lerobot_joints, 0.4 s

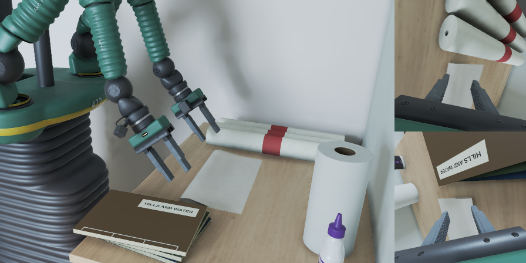R joints -29 34 -18 133 2 -24 -75, 526 -131 920, 63 0 -78, -78 -1 -63, 50. L joints -27 35 -23 135 -12 -27 -65, 525 167 918, 63 -1 -78, 78 0 63, 50. Torso joints 674. Base. Camera 845 -984 1392, -28 89 -37, 95 31 3
{"right_j1.pos": -29.2, "right_j2.pos": 34.3, "right_j3.pos": -18.1, "right_j4.pos": 133.3, "right_j5.pos": 2.2, "right_j6.pos": -23.8, "right_j7.pos": -75.0, "right_grip.pos": 45, "left_j1.pos": -27.0, "left_j2.pos": 35.1, "left_j3.pos": -23.1, "left_j4.pos": 134.7, "left_j5.pos": -12.4, "left_j6.pos": -27.0, "left_j7.pos": -64.6, "left_grip.pos": 45, "t1.pos": 674.4, "forward.pos": 0.0, "left.pos": 0.0, "turn_left.pos": 0.0}

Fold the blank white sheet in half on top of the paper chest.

{"right_j1.pos": -18.3, "right_j2.pos": 23.3, "right_j3.pos": -9.2, "right_j4.pos": 121.5, "right_j5.pos": -4.3, "right_j6.pos": 10.2, "right_j7.pos": -75.5, "right_grip.pos": 63, "left_j1.pos": 2.0, "left_j2.pos": 22.7, "left_j3.pos": 7.4, "left_j4.pos": 122.6, "left_j5.pos": -26.3, "left_j6.pos": 10.3, "left_j7.pos": -60.9, "left_grip.pos": 63, "t1.pos": 674.1, "forward.pos": -0.1, "left.pos": 0.2, "turn_left.pos": 0.0}
